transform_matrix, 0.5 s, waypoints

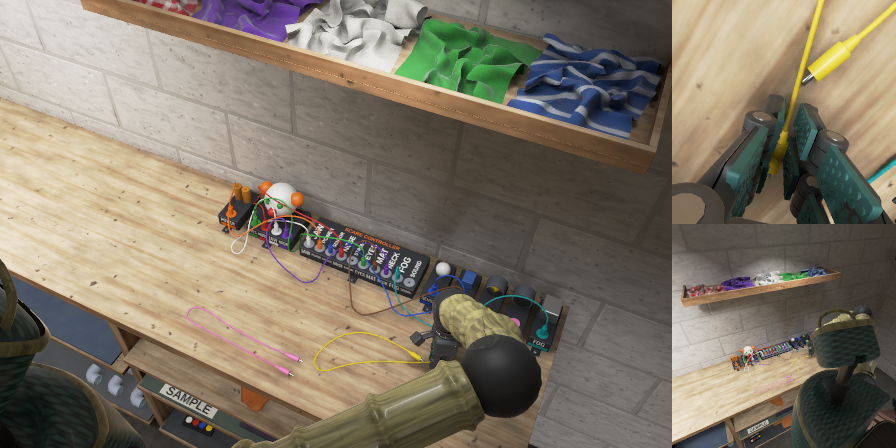R 701 -530 863, 0 -1 -100, 97 23 0, 11. Camera -117 -545 2249, 63 22 -75, 33 -95 0
matrix: -0.231 0.973 0.003 0.701 0.973 0.231 -0.005 -0.530 -0.006 0.002 -1.000 0.863; gripper: 0.011

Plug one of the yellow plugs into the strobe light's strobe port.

matrix: 0.091 0.923 0.374 0.716 0.951 -0.192 0.241 -0.536 0.295 0.334 -0.895 0.956; gripper: 0.000
